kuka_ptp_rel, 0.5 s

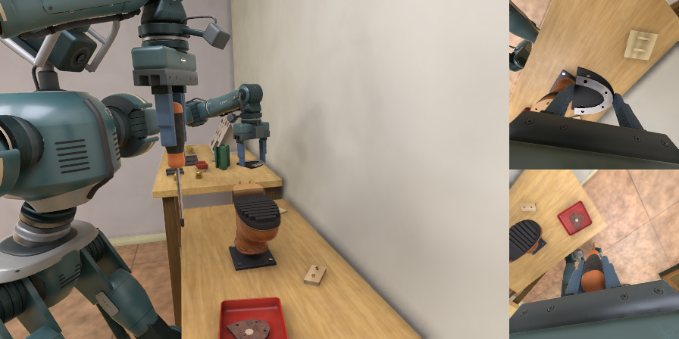R joints 123 36 -91 94 -61 105 -124, 421 -151 408, 0 0 -100, 10 -99 0, 27. L joints 96 85 -82 114 -84 103 -6, 360 405 252, 0 0 -100, 59 80 0, 70. Torso joints 330. Base. Camera 685 -585 469, -30 93 -23, 95 30 -3

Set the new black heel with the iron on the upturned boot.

R: GRIP(0.0)
L: PTP_REL {A1 1.75, A2 -10.99, A3 0.63, A4 5.90, A5 4.07, A6 0.16, A7 53.28}
L: GRIP(68.5)
